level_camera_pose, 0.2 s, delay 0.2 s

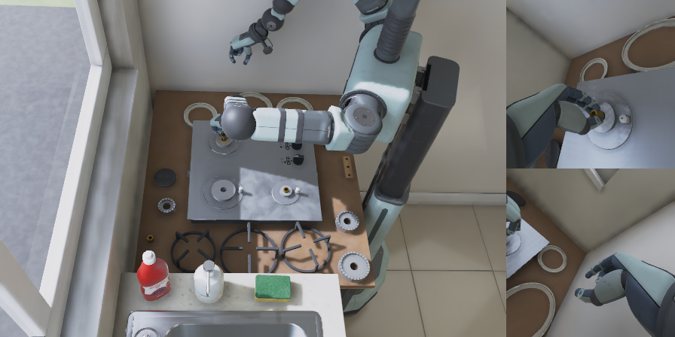R 30 1198 1291, 1 100 -1, -99 1 13, 13, tips 13 21 105, 13 58 105, 5 36 62, -8 34 55. L -10 1342 1089, 16 99 -2, 72 -13 -68, 8, tips 12 -29 104, 20 -48 104, 5 -52 104, -8 -36 47. Base. Camera 1429, 5 81 58, 100 -6 0
R507800573501600499401501513013t500500500i500500500m500500500r500500500 L498836522516599498572487432008t500500500i500500500m500500500r500500500 B500500500

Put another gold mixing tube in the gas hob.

Rr500500499 L497836522515599498572487432000t501484494i498505498m500511495r500501500
